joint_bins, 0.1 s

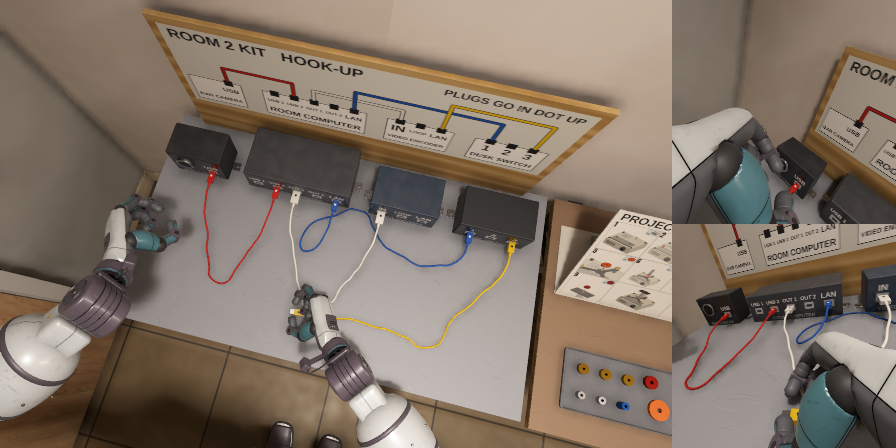R joints 19 28 -47 112 17 -42 68, 505 102 18, -3 70 -72, 100 3 0, 13, tips 24 35 133, 26 82 136, 8 55 93. L joints 10 62 -8 130 18 -68 117, 613 380 272, 60 -40 -70, -54 -84 1, 14, tips 24 -34 133, 26 -83 135, 8 -54 93. Torso joints 556. Base. Camera 433 -30 1160, 27 7 -96, 25 -97 0

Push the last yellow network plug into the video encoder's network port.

128 127 128 127 127 129 128 28 128 128 128 128 128 128 128 128 128 128 128 128 128 128 128 128 30 128 128 128 128 128 128 128 128 128 128 128 128 128
